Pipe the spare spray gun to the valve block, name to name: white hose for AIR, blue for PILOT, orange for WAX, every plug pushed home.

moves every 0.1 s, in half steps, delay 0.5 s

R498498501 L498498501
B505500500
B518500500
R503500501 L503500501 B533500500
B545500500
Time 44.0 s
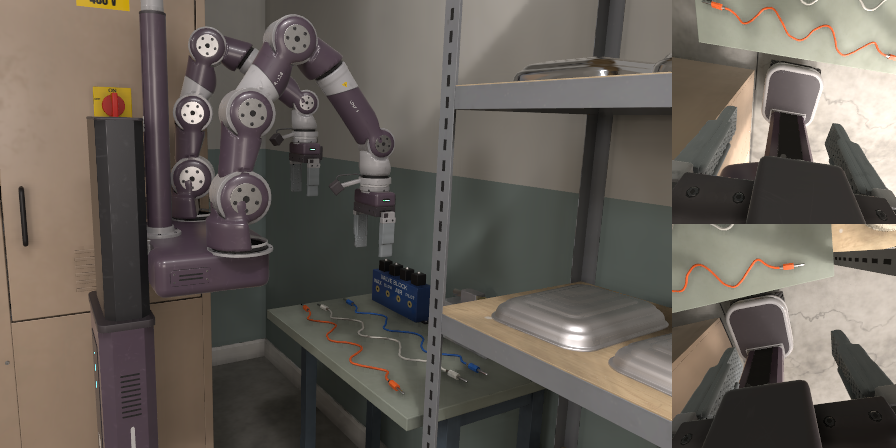C510 R522566552499600500548500412094e478459534 L481545622500600500547500412094e421454609

B549500500
B545500500
B533500500
B517500500
hold
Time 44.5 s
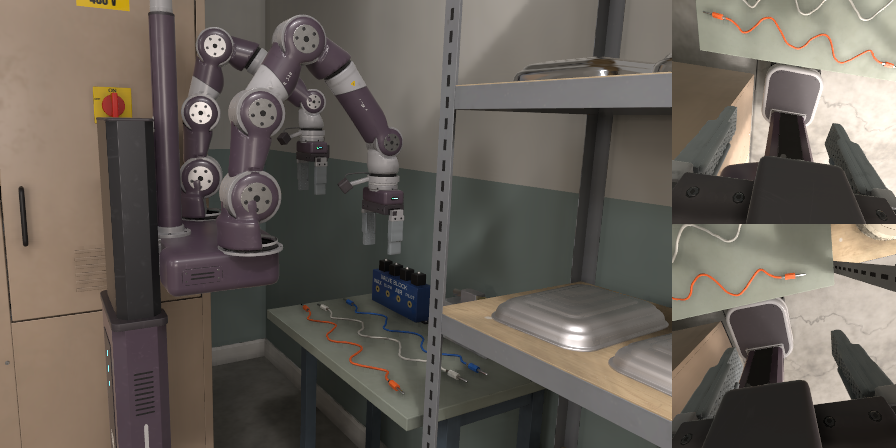C510 R529565556500600500548500412094e485459538 L488544626500600500547500412094e427454613

hold
hold
hold
hold
hold
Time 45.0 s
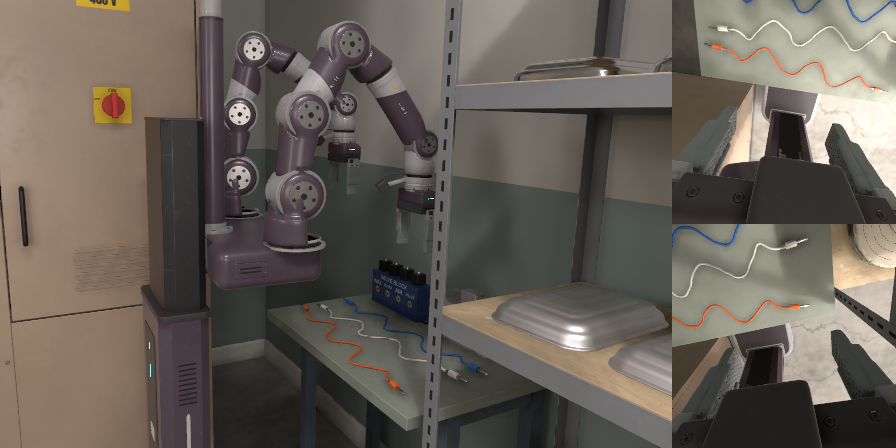C510 R547566565499600499548500412094e502459547 L506545636499600500547500412094e444454622

hold
L495498498
hold
hold
R500502500 L500502500
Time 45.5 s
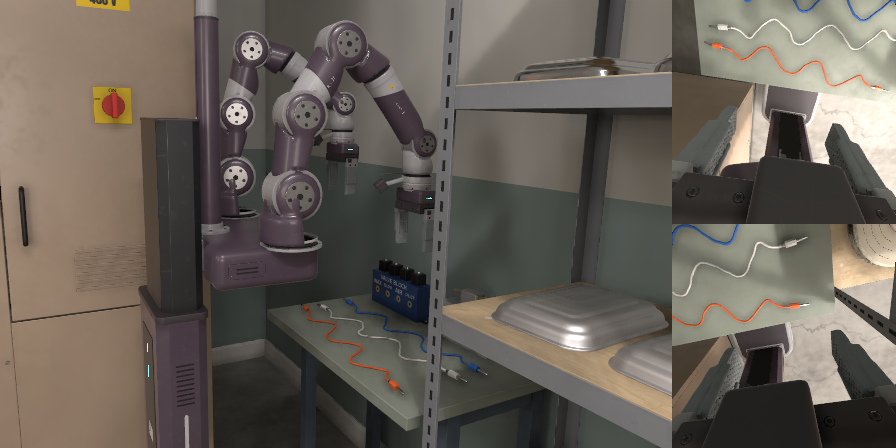C510 R546566565499600499548500412094e502459547 L505545635499600500547500412094e445454622

R498510501e500512500 L498510501e500512500
R497522499e498524501 L497522499e498524501
R497532499e497536499 L497530499e497536499
R498540501e500540500 L498538501e500540500
R498548501e505544502 L498548501e504542501
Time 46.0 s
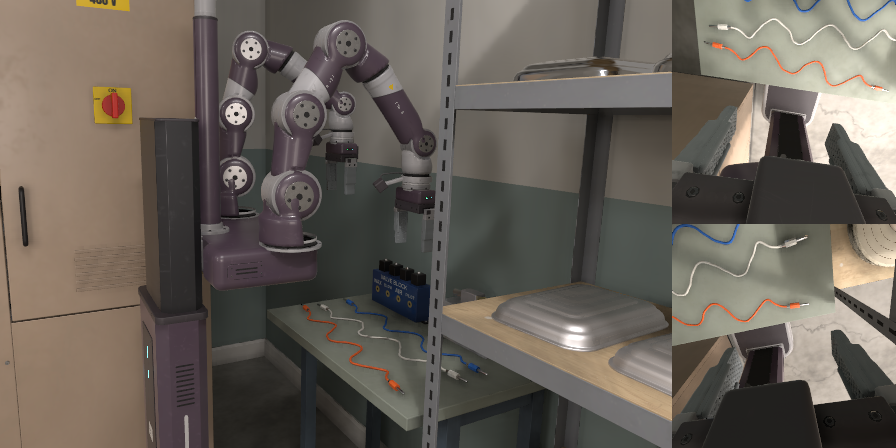C510 R546566565499600500548500412094e502459547 L505545635500600500547500412094e445454622

R500550500e508544504 L500552500e507542502
R500544500e503542501 L499544498e503542501
R497538499e497540499 L497538499e498540501
R497538499e500540500 L496538499e498540501
R497536499e500538500 L498538501e500540500
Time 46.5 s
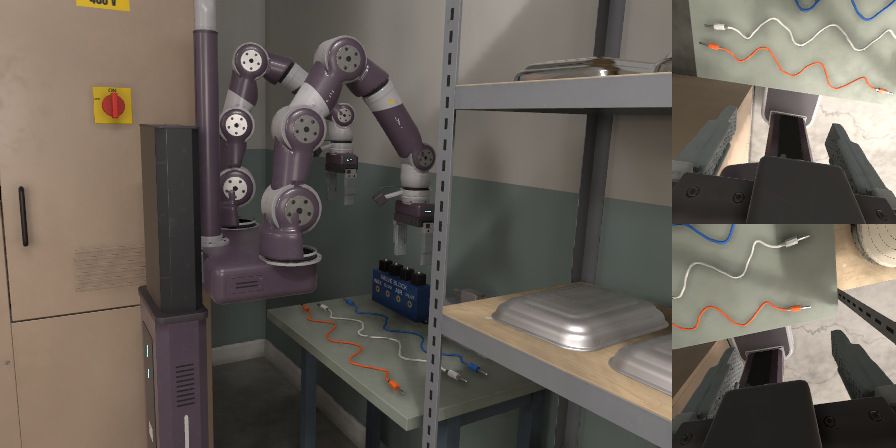C510 R546575565499600500548500412094e502466547 L505553635500600500547500412094e445461622

R498538501e500540500 L498538501e500540500
R498538501e500542500 L498538501e498540501
R500538500e500540500 L497538499e500540500
R497538499e500540500 L497538499e500540500
R497538499e500540500 L500538500e500540500
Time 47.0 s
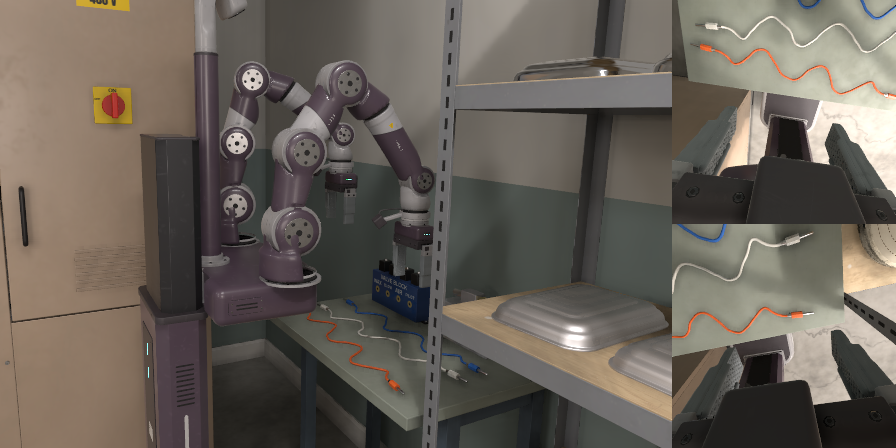C510 R546588565499600500548500412094e503480547 L505567635500600500547500412094e446474623

R497538499e500540500 L500538500e500540500
R500538500e500540500 L497538499e500540500
R500538500e500540500 L497538499e498540501
R498538501e500540500 L498538501e500542500
R497540499e500542500 L498540501e500542500
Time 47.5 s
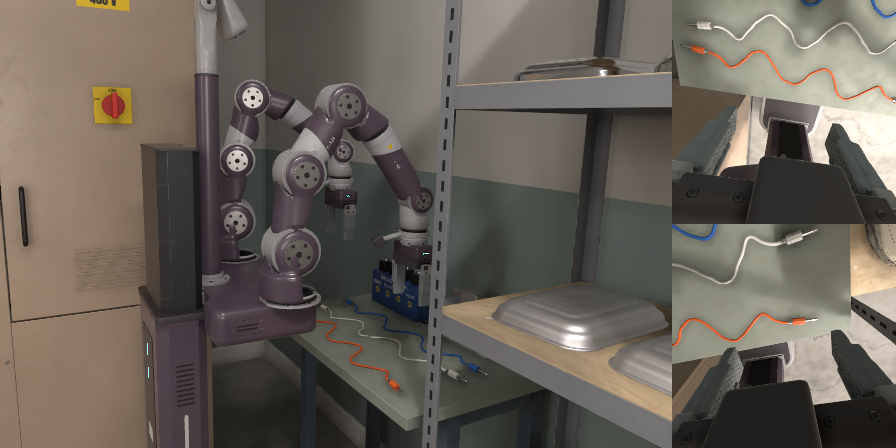C510 R546598565499600500548500412094e503489547 L505577635500600500547500412094e446483623

R498540501e500542500 L497540499e500542500
R500538500e497542499 L499538498e500542500
R497532499e495540498 L500532500e496540499
R497522499e492532496 L498522501e494534500
R498510501e495518498 L498510501e496518499
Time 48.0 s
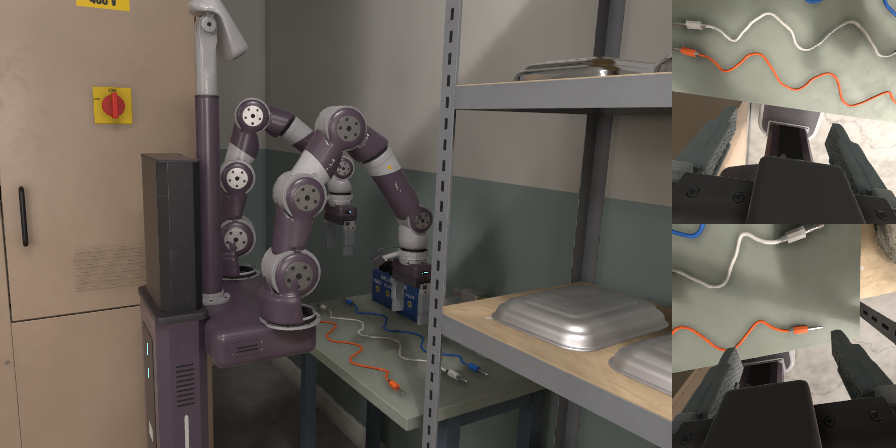C510 R546609565499600500548500412094e503500547 L505588635500600500547500412094e445494623

hold
hold
R510504503499510498460 L502506516504486499493
R520510510498522494460 L504512537506472498480
R532514514497532492460 L507516557509460497500
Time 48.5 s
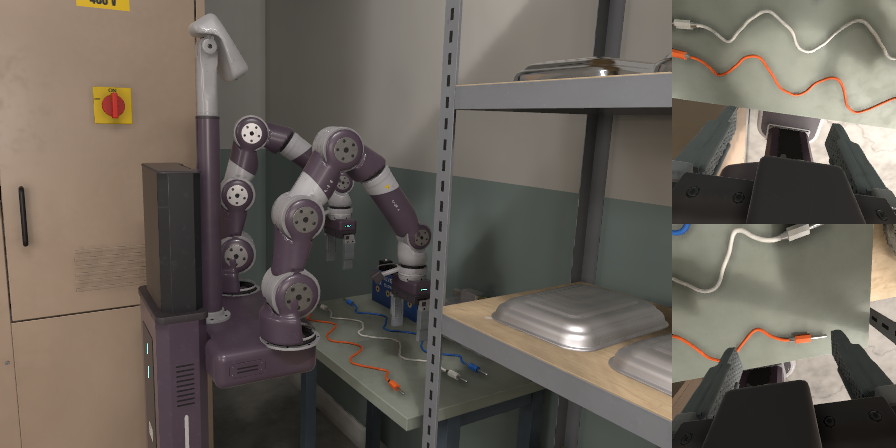C510 R546617565499600500548500412094e502510547 L505596635500600500547500412094e445505622

R540516518499540490479 L509520569514448497487
R543516519498542488500 L509520575514444497500
R543516519498544488500 L507520576513444495487
R541516520498544488500 L507520576515444495500
R540518518498544488500 L509520575516444497487
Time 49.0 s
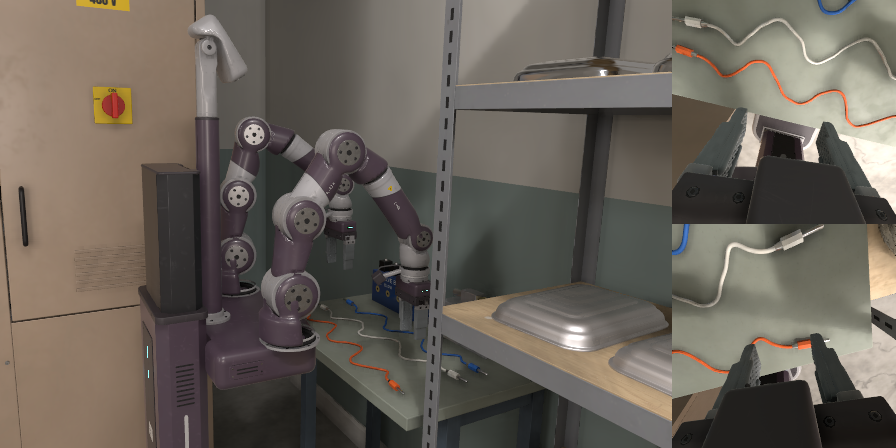C510 R549619566502600498537498407040e504512548 L505598641500600503559502419074e446506623

R542518517498544488500 L507520576516442497500
R542516517498542488500 L507520576515442495500
R540516518496542489500 L507520576515444495500
R540516518496544489500 L507520574516444497500
R540516518497544486500 L509524573518442496500
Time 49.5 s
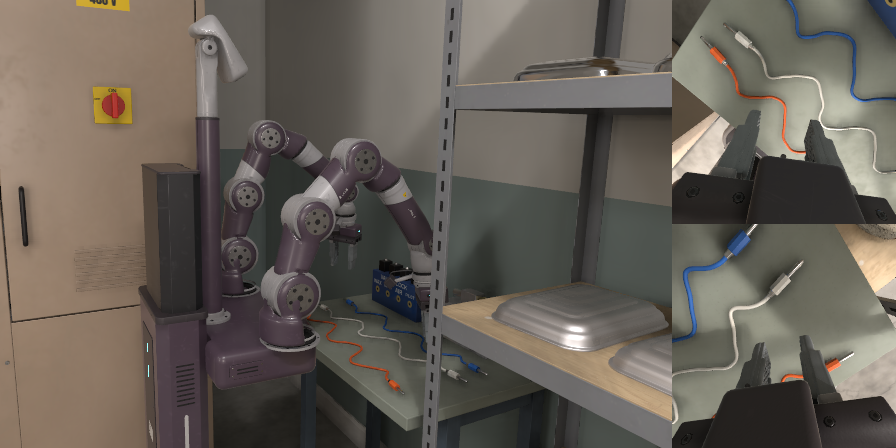C510 R561624572510599493497493400033e512516554 L508604661498599515591507460036e454508628

R539516516497542486500 L509530569518444496497
R539516516498544488500 L509538562515444495497
R540518518498544488500 L513548557513448495500
R540518518498542488500 L520570544509468497500
R539516514498540488500 L523586530
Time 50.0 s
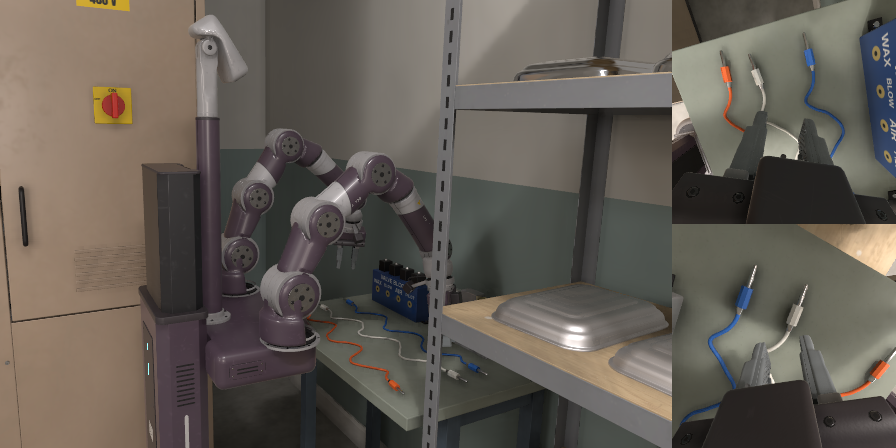C510 R573629577516597484456492411033e520524561 L510610682490597524599506514035e465513637

R529512511499534490500 L519576517
R520506508499522492500 L512552509
R510502503499510496500 L505524502
hold
L499500498
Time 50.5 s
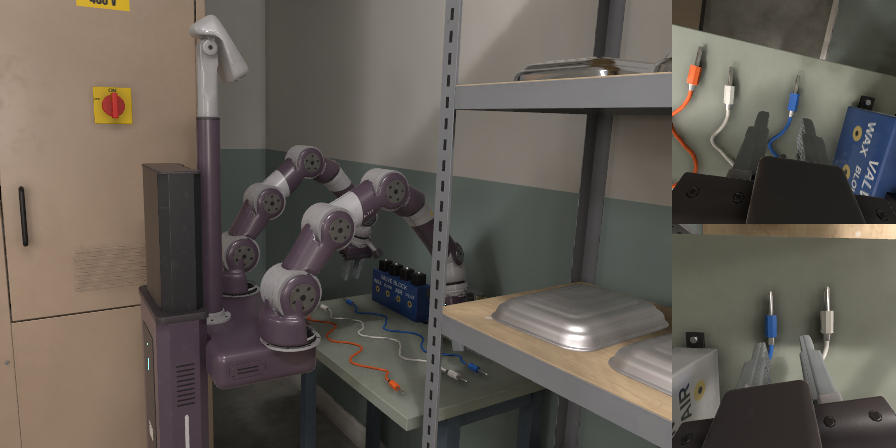C510 R584634582518595474423497436033e528533568 L514625697482594528585501553032e478525649

hold
hold
hold
R497498499
R497496497 L499496498
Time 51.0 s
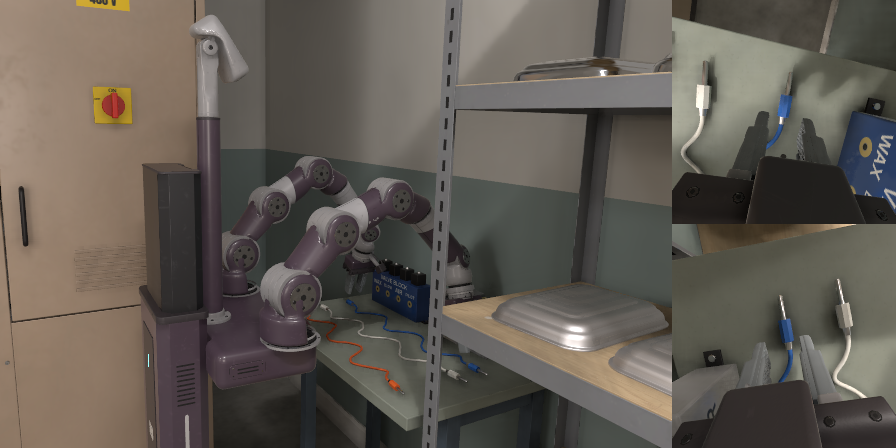C510 R588635583518594470415500448033e532539571 L516635698482594529585500553032e484533653

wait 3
R501516496 L496518506
R502532489502500499500 L493538511501500502500
R504538488 L494544513
R502532489 L493538511
R501522491 L492528507
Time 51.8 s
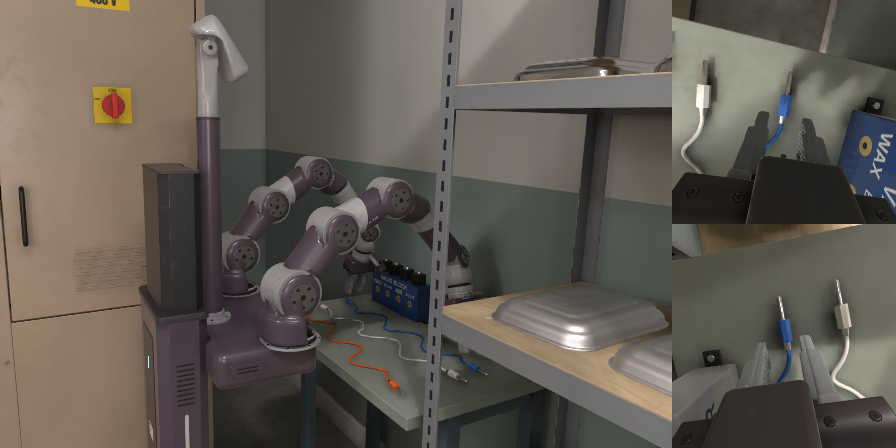C510 R588635583518594471415500448033e532539571 L516635698482594529585500552032e484533653

R502516493 L495520504
R501508496 L497510503
R499502498
hold
R499498498500500500467 L499498498502500499468
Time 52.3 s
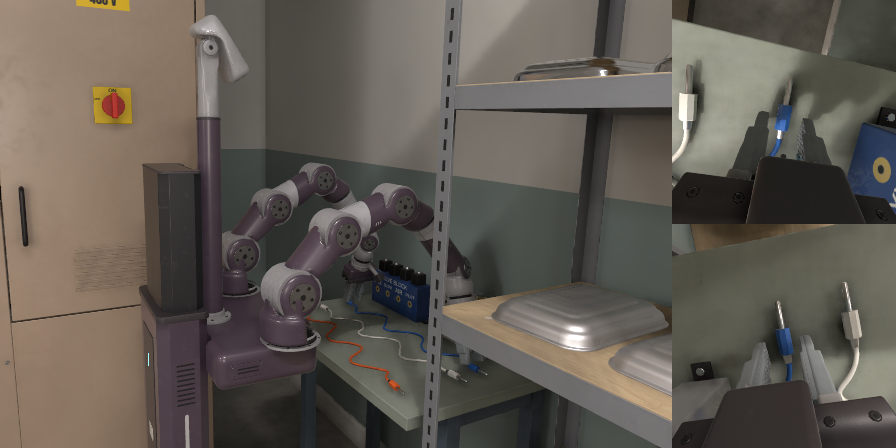C510 R589643581518594471415500448033e535542571 L515644701481594529585501552032e487538656

hold
hold
hold
R498498501
hold
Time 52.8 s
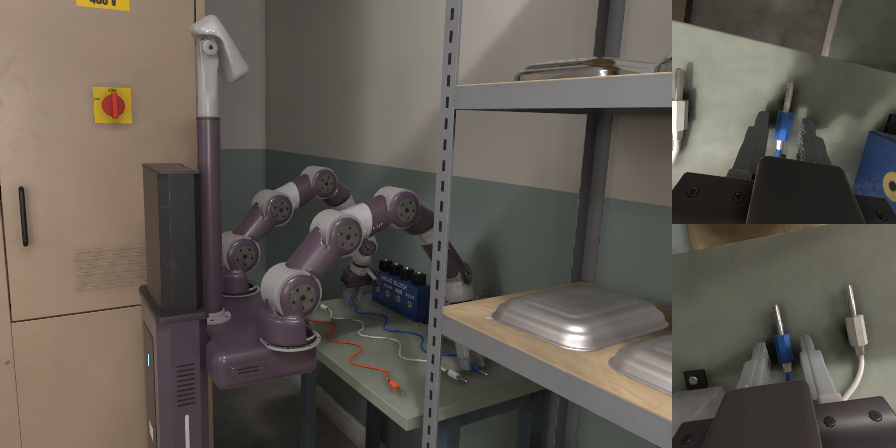C510 R589645580518594471415500448033e536544571 L514647702482594529585500552032e487540657

hold
hold
R496486506500492500500 L504484492500510500500
R492470513500482500500 L510470486500522500500
R488458521500466500500 L515458478500536500500
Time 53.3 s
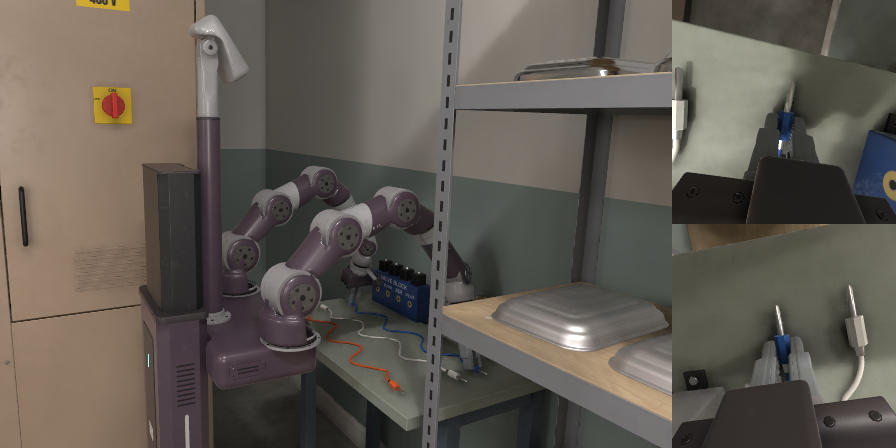C510 R589645580518594471415500448014e536544571 L515647702482594530585500552015e487540657

R487454530500454500500 L520452472498548501500
R482462538500448500500 L527460463498552501500
R475472545500448500500 L533472455498554501500
R470484549500448500500 L535484448498554501500
R469492551500448500500 L534492446499554498500
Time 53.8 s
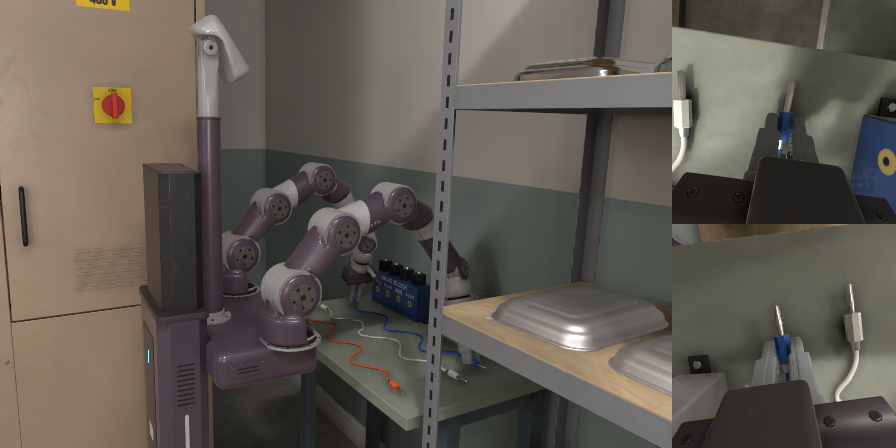C510 R588640583522594474423500436014e532539571 L517642699487594532593500538015e485535654

R467496552501448502500 L534498446499554498500
R467498552503448501500 L533500444498554501500
R467500552502448499500 L533500444498554501500
R465500552500448500500 L535500443497554499500
R467500552501448502500 L535500443497554499500
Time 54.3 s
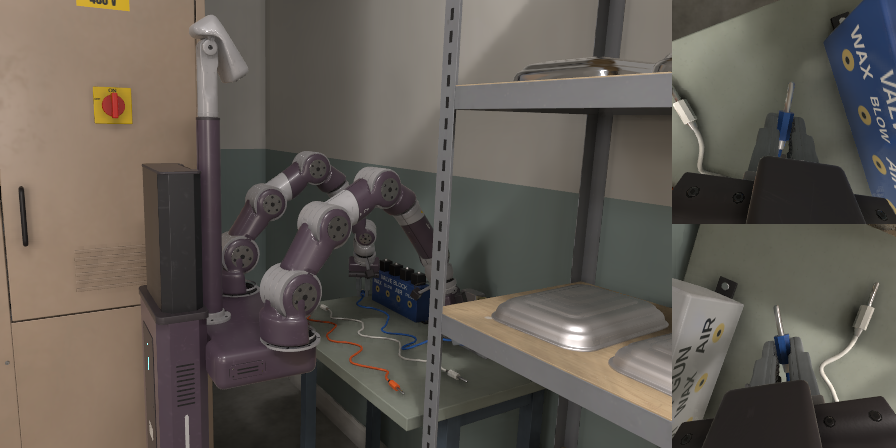C510 R582634594531594485459500409014e525533572 L525635688502594534600501493015e483529647

R468500554503446501500 L535502443500554500500
R470500553502448499500 L535502443500554500500
R474502552500452500500 L537502447497552499500
R489504540500464500500 L533504467497538499500
R504504524502480499500 L526506491498520501500
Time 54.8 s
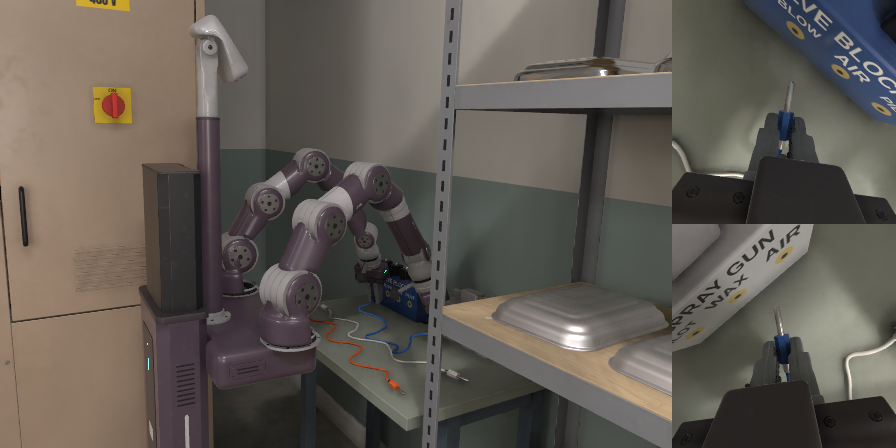C510 R572634610534594504513499401014e518530575 L536635672520594527580500440015e483526639

R506502511503492501500 L515504499500510500500
hold
hold
hold
hold
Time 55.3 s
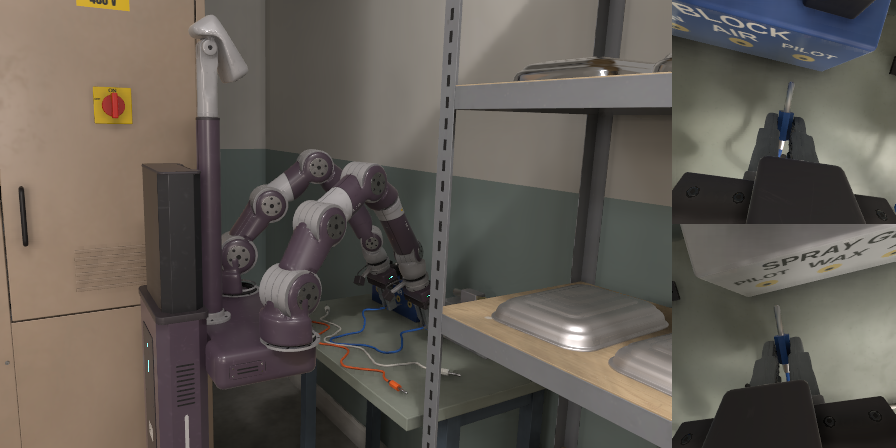C510 R568635622530594516548499412014e517531578 L545636662528594517552500415015e486527637

hold
hold
hold
hold
R500498500 L500498500
R508496504497498499500 L508496504
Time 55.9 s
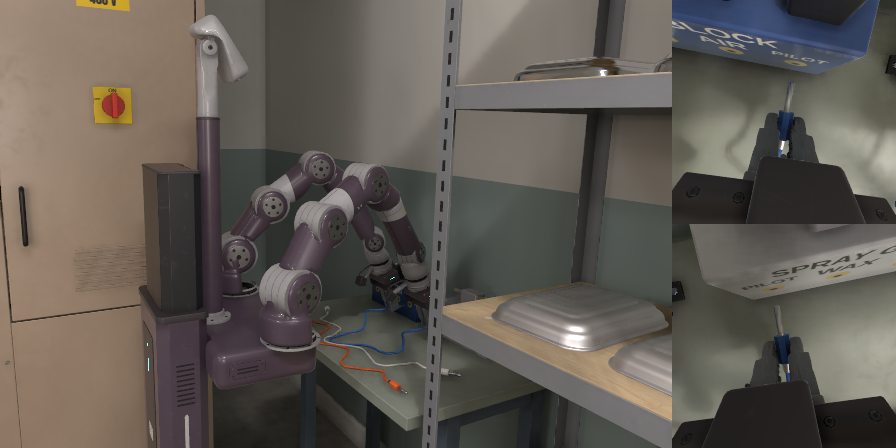C510 R568635622529594517549501413014e518531578 L546637662529594517550500413015e487528638

R515496505 L515496507499500498500
R515496507500498500500 L515496507
R513496506 L513498506
R512498504 L513498506500500500500
R513498506 L513496508
R513496508 L513496508
R515496507501500497500 L515496507
R516496509 L515496507
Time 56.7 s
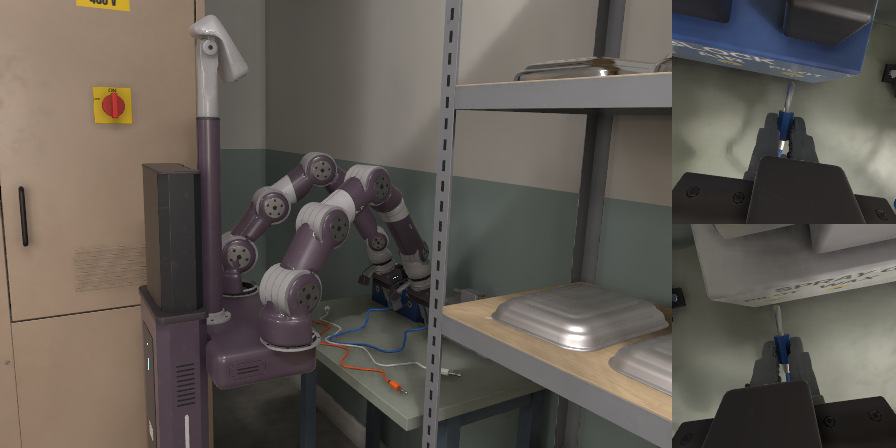C510 R571635624529594516550500414014e520532579 L549637664529594516550500413015e488529638

R518494510 L520496508501500497500
R521494512502500495500 L523496511502500495500
R518494510 L520494510
R524492513 L523494511
R529492515504500494500 L528492514
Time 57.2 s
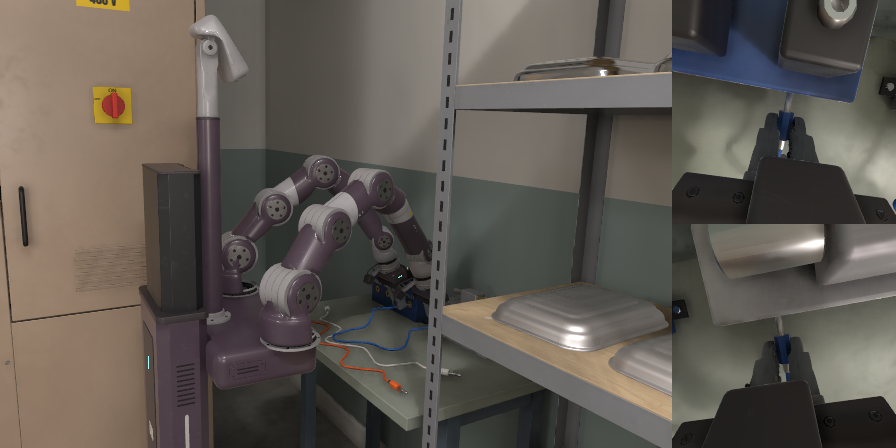C510 R574635625528594516551500414014e522535580 L552637666529594516550500413015e490531640

R529494517 L531494517504500492500
R524492515 L531492515
R518492510 L520492510
hold
hold
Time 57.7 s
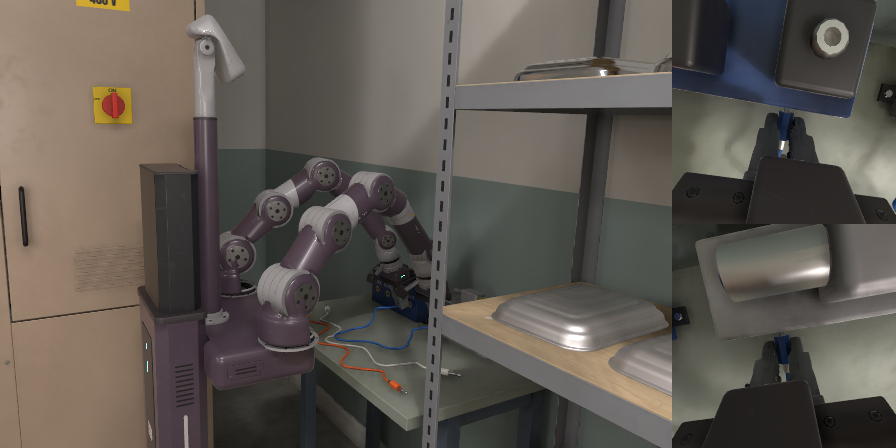C510 R576635627528595515551499414014e523537581 L554637667528595516550500413015e491533641

R508496506503500497500 L508494504501500497500
R500498500499500498516 L500498500500498500516
R499498498 L497498499
R499500498500500500500
hold
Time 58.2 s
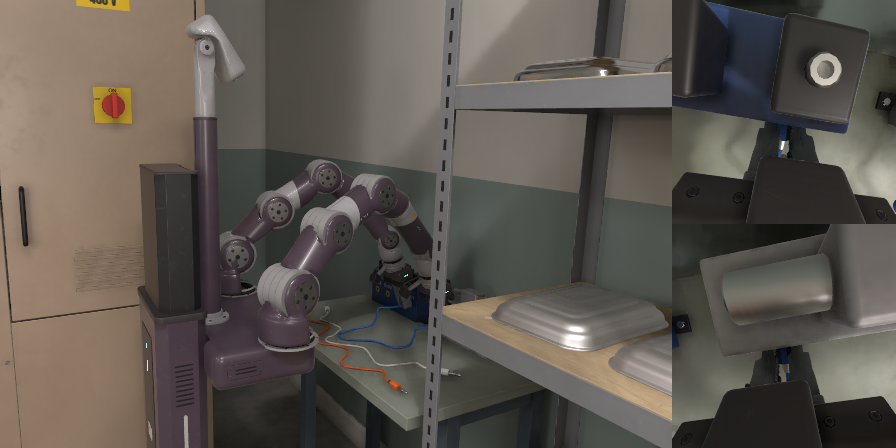C510 R578635628528595516551499414014e524538582 L556637668528595516550500413015e492534641

R495492498 L495492498
R492482496 L492482494
R489472493 L487468492500498500500
R484460484500510500500 L472456493500486500500
R482454472500520500500 L454454497500470500500
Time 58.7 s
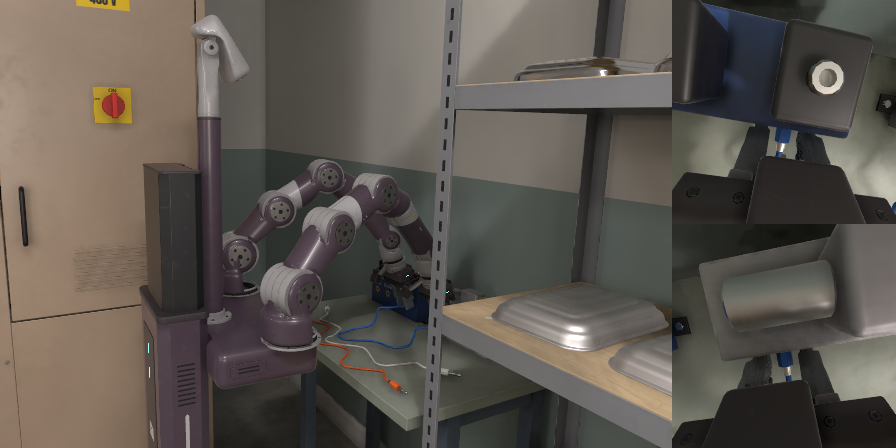C510 R579635628528595515551499414030e524537581 L557637668528595516550500414031e492534641

R480464450500530500500 L434468504500456500500
R481480428500540500503 L417486512500448500500
R483494415500544500500 L410500515501446502500
R484504410500546500500 L410506515501446502503
R483508409500548500500 L408506515503444501500
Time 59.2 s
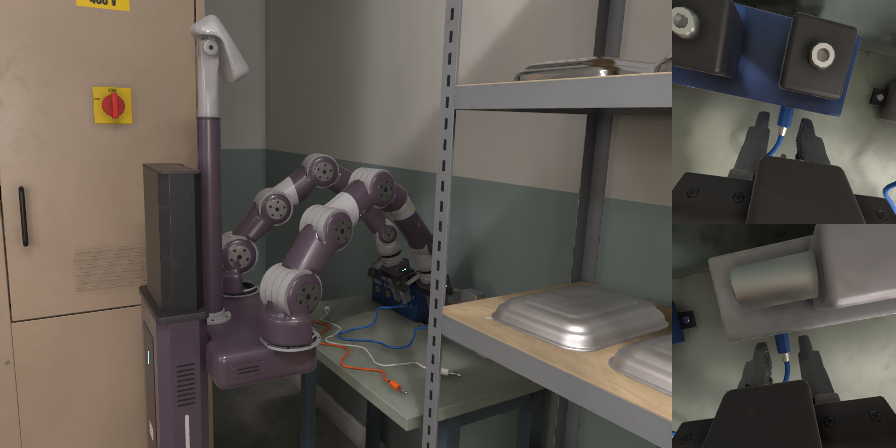C510 R577629626529595515548499412030e521533579 L553631667528595518554500416031e488529639

R482510407497548499500 L405506514503442501500
R482512411497546499500 L407508513500444500500
R483518415500546500500 L407510513500446500500e481490507
R484526419500546500500 L407512513501444502500e484492510
R484530425500542500500 L413512511501446502500e486494509
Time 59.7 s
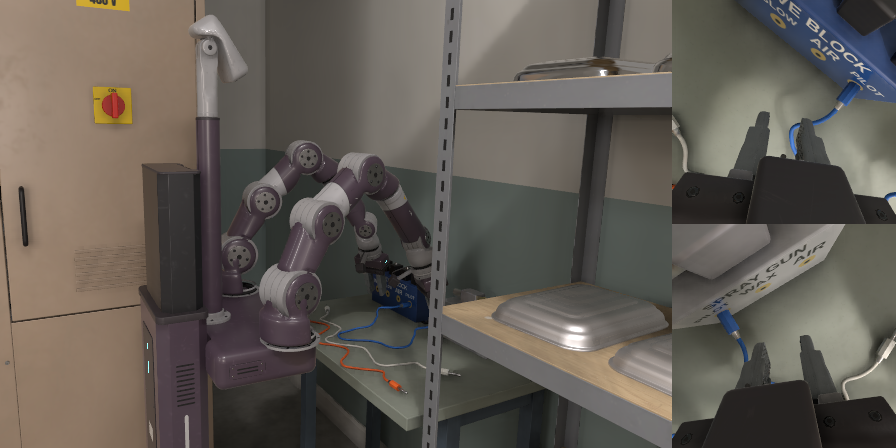C510 R572625607533594504514500401033e515524570 L532627670517594528586499449031e478521636

R486528441498528501500e514508491 L429512508501462502500
R491520461498516501500e513506495 L449510505501478502500
R496510482e508506497 L472506504501490502500
R498502494e502502499
Re498498501
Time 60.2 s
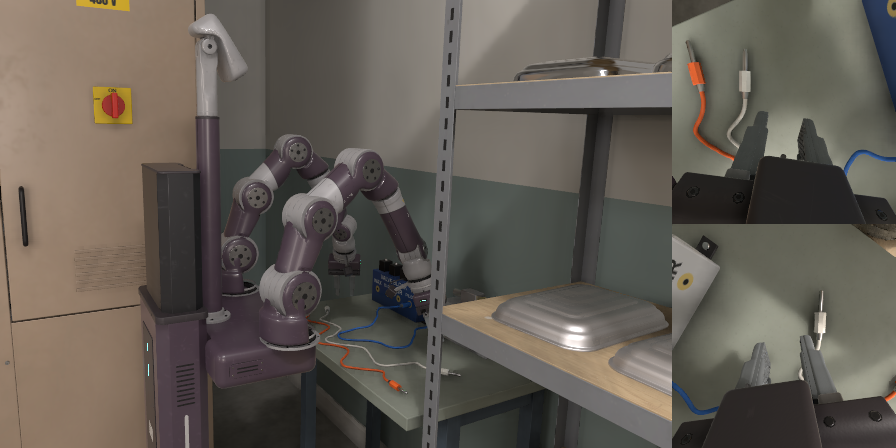C510 R568630584532594490471500404033e514522564 L507629673501594534600499499034e471517637

hold
R499502498 L498502501
R501516497501500497500 L498522513500506500500
R502532495 L499542528500514500500
R504538494500502500500 L501552534502516499500
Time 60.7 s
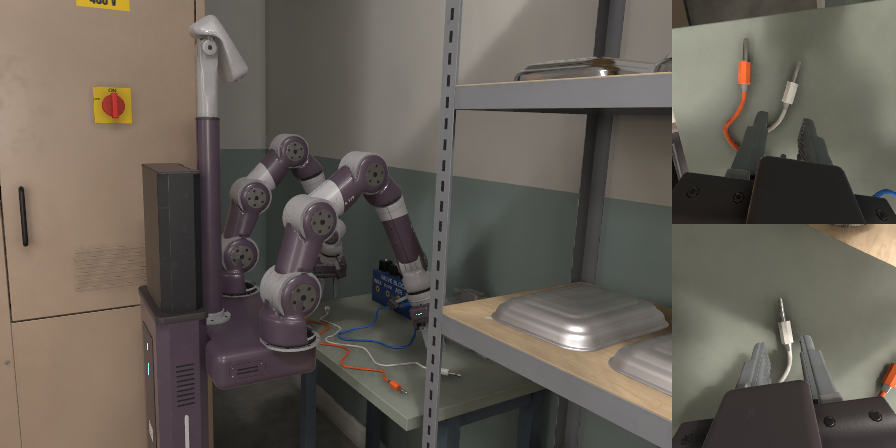C510 R566635575530594485457499410033e516524562 L496632674494594533598500519034e468517638

R504534494 L500552530502514499500
R504524494 L498540520
R504516494 L498526511
R501508497 L499512504
R500502500
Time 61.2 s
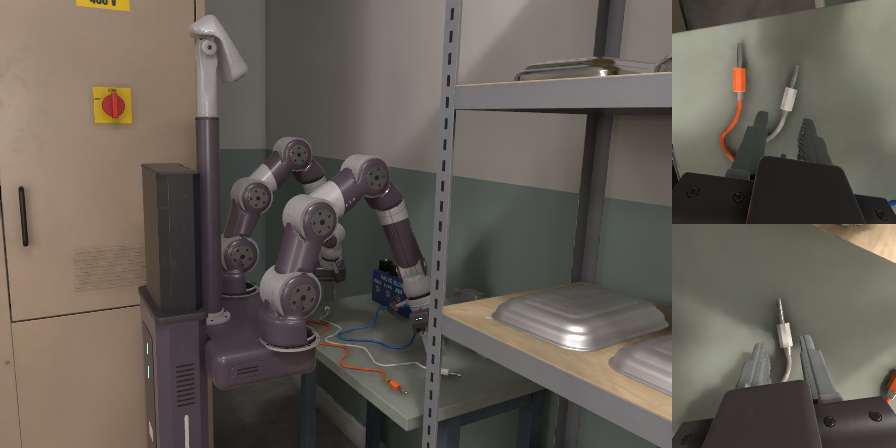C510 R567638574531594485457500410033e518526563 L496637678495594533599500514034e471520641

L500500500
hold
hold
R499498498500500500466 L499498498500502500466
hold
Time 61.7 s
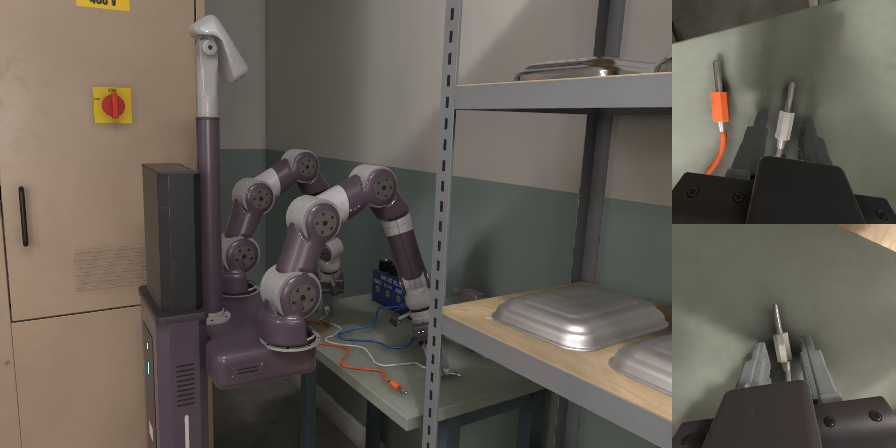C510 R568645573531594485456500410033e522531564 L496647683497594534600500508034e475528647

hold
hold
hold
hold
R501486504502492499500 L508482497500508500500
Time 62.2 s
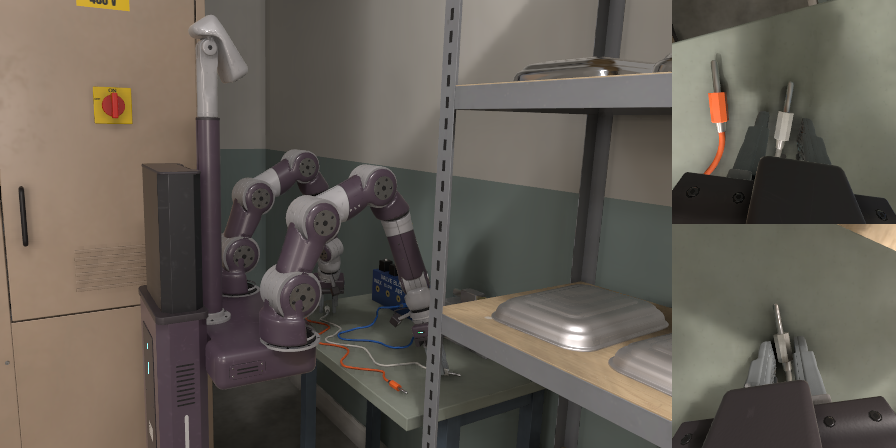C510 R568645573531594485456500410015e522531564 L496647683497594534600500507017e475528647

R505470509502484499500 L518464496500518500500
R507458513500472500500 L533450491500534500500
R508454518500460500500 L548446485500548500500
R514456527500454500500 L560456479500552500500
R519464536500454500500 L569472474499552498500
R520476544500456500500 L574484470497554499500
R521484548499456498500 L578490468498554501500
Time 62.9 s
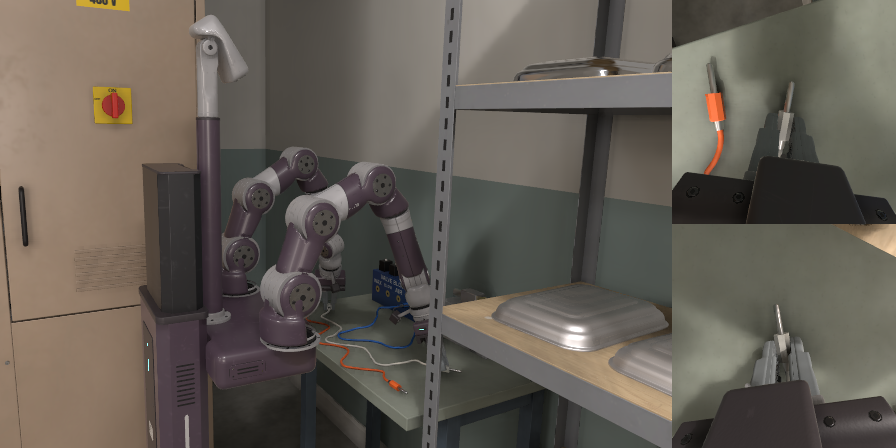C510 R569642574532594487462501408014e520529563 L498643682500594534600500500015e474525646

R523488549501454497500 L579494472499554498500
R525496546502454499500 L577498477499554498500
R527506541500454500500 L573506489499550498500
R532512536499456498500 L566514502499546498500
R528514524502468499500 L550514510499534498500
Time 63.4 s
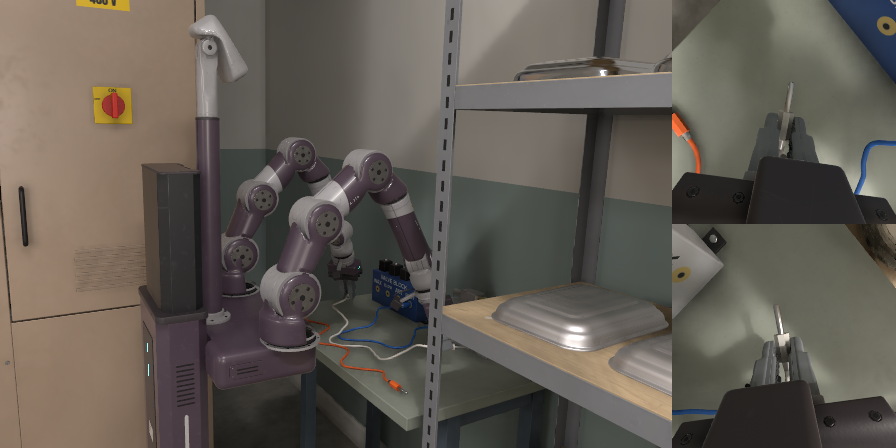C510 R573632583534594500501500400014e519522561 L515633677515594530589500454015e473519641

R519512512502482499500 L532512512499520498500
R508506506 L513506508
L503500501
hold
hold
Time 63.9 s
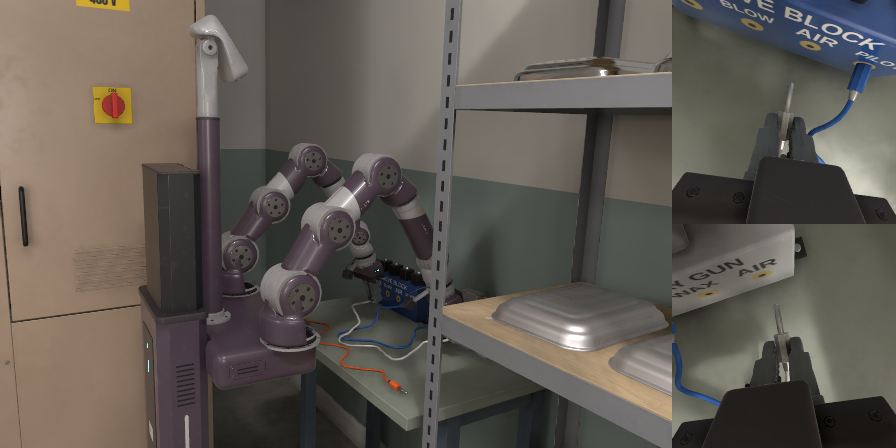C510 R580633595530594514543500410014e525525564 L536635673527594519557500418015e481524643

R508498499498498501500 L503498508
R515498501498496501500 L509498514503502501500
R516498503 L510498511
R512498504 L509498507
R511498507 L511498507
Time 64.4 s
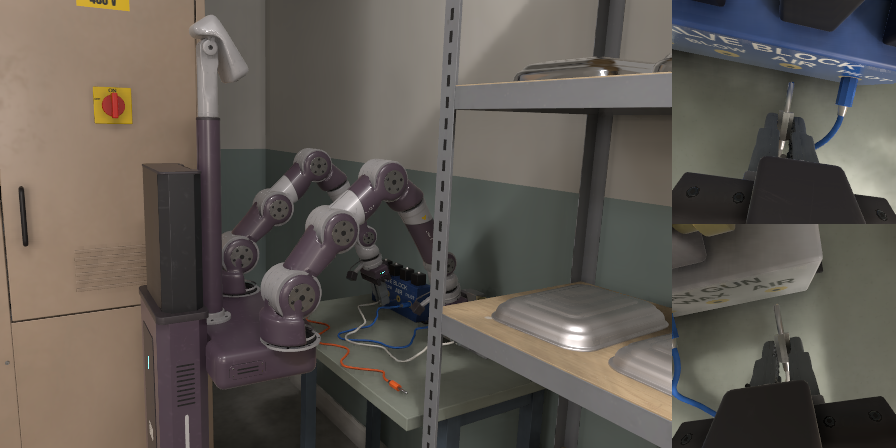C510 R583635597529594518550501413014e527528565 L540636675530594516550499413015e484527645

R511498507 L513498506
R513498508499498498500 L513496508499500498500
R515496507 L515496507
R516496509501500497500 L515496507
R519496512 L518496510503500497500
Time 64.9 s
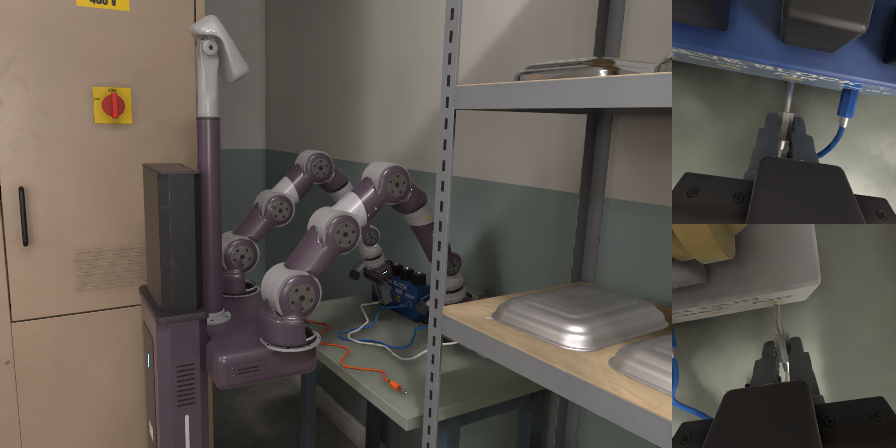C510 R586635598529594517551500414014e529529565 L542636677529594517549501413015e485528646

R521494512 L521496512
R519494512502500495500 L520494510
R524494515 L524494513502500495500
R527494516 L529494515
R529494517 L531492517
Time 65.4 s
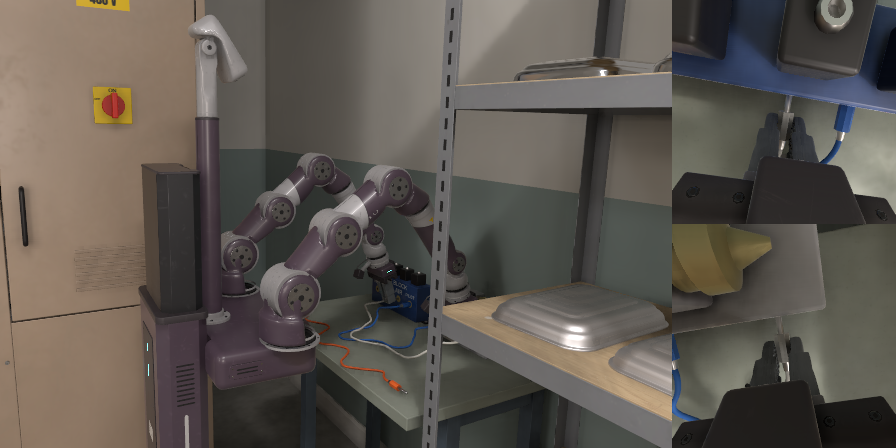C510 R589635600528594517552500414014e531532566 L545636679528594516550500413015e487530647

R526494514 L529492515
R518492510 L523492511
hold
hold
R508496506502500495500 L508496506502500495500
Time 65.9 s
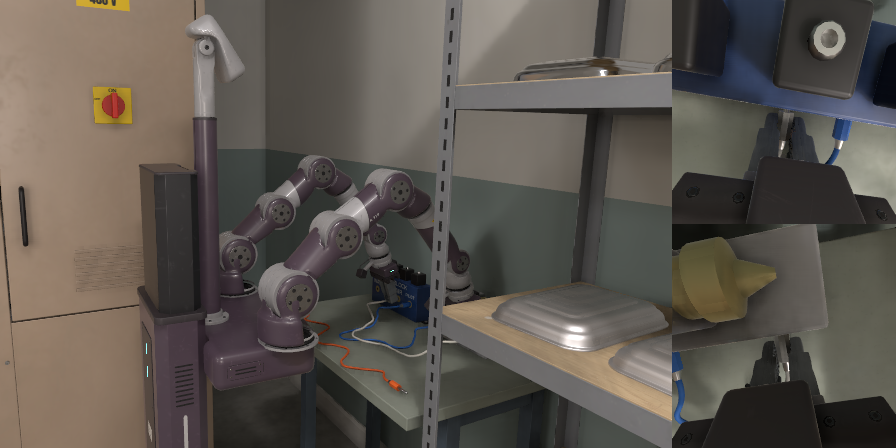C510 R592635602528594516551500414014e533534568 L548637680528595516550501413015e488533648

R500498500500500500516 L500498500502500499516
R499498498 L497498499500500500500
hold
R495496498
R495492498 L495494498
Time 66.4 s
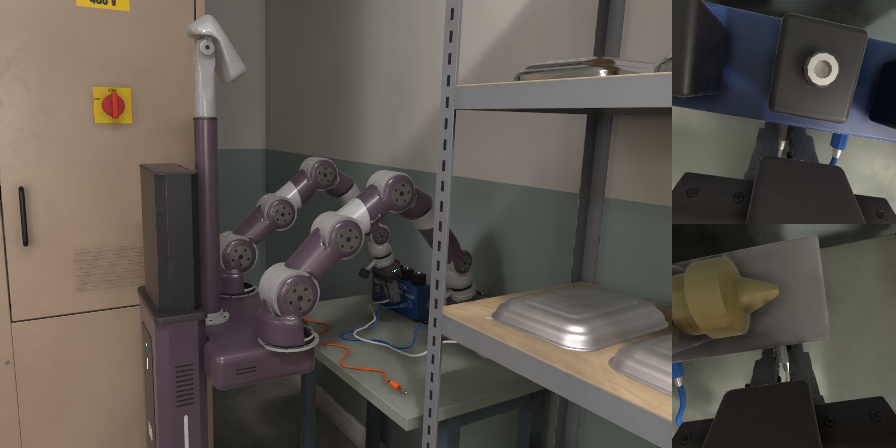C510 R593635602528595516551500414014e533535568 L549637681528595517550501413015e489533648

R492480494 L492484496
R487466492500502500500 L487468494500498500500
R474454481500516500500 L472454493500486500500
R460452471500532500500 L458454494500472500500
R445468458500546500500 L437468496502460499500
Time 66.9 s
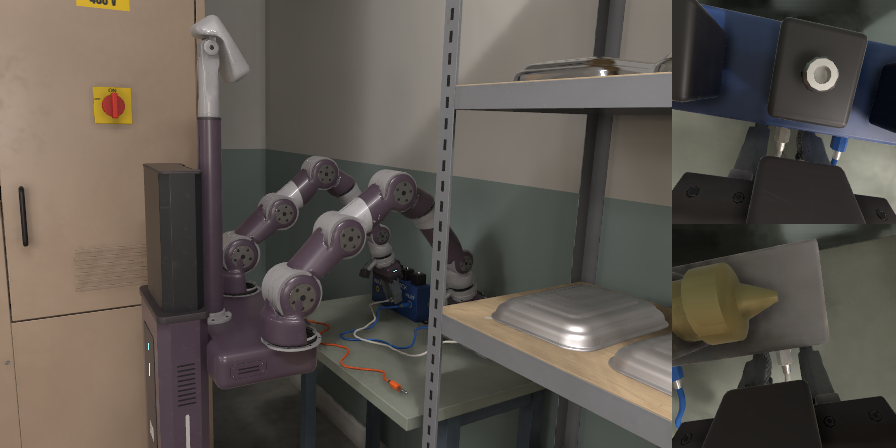C510 R593635602528595516551500414030e533533567 L549637681528595517550501413031e488532648

R433488447500556500500 L420484501500452500500
R427498443500558500500 L414496503500448500500
R426502441498558501500 L410504504501446502500
R426506439499558503500 L408506505501446502500
R424506440501558502503 L408506505500446500503
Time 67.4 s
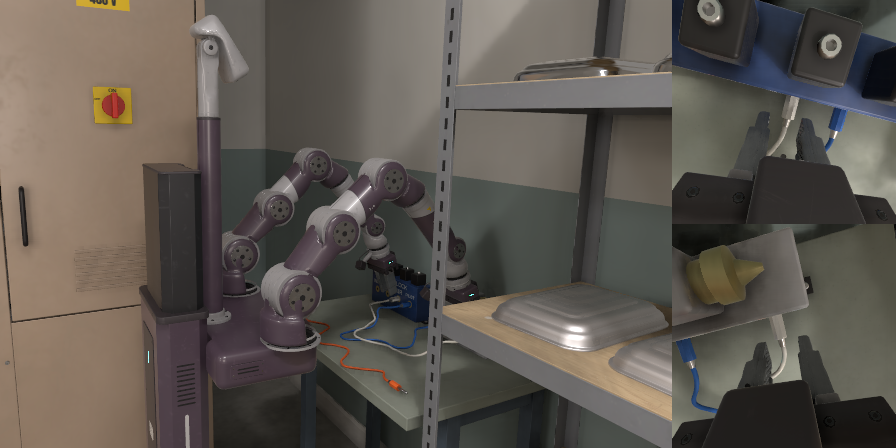C510 R588626598530595513541500409030e526526564 L543628680526594520559500419031e482525645

R424508440498560501500 L408506503502446499500
R424510440498560501500e476488493 L408510503501446502500
R425512442498558501500e482488496 L410514502501446502500
R425518442498558501500 L411518501501446502500
R425526442500560500500 L411524501501446502500
